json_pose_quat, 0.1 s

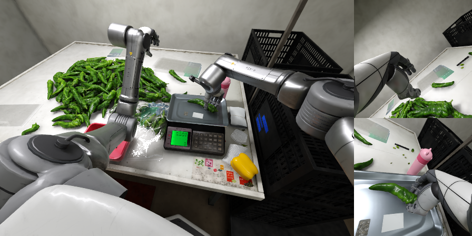R 681 172 120, -9 9 -99, 97 -22 -11, 31, tips 14 25 134, 25 73 135, 7 72 135, -11 73 131. L 720 521 319, 50 13 -86, -86 -8 -51, 51, tips 13 -17 134, 25 -84 136, 7 -84 135, -11 -84 131. Camera 125 42 639, 58 33 -75, 50 -87 0
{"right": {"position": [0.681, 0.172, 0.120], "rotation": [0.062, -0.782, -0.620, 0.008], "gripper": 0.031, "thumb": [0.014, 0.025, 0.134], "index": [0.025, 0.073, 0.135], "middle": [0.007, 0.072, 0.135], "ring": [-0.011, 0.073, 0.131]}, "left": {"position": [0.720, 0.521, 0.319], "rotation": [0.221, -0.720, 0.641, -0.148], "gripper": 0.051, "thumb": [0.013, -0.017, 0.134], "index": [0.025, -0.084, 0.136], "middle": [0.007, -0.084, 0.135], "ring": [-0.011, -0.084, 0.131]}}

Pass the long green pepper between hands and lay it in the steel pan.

{"right": {"position": [0.680, 0.172, 0.119], "gripper": 0.016, "thumb": [0.014, 0.035, 0.132], "index": [0.024, 0.068, 0.134], "middle": [0.007, 0.069, 0.134], "ring": [-0.011, 0.072, 0.131]}, "left": {"position": [0.720, 0.520, 0.319], "middle": [0.006, -0.084, 0.135]}}
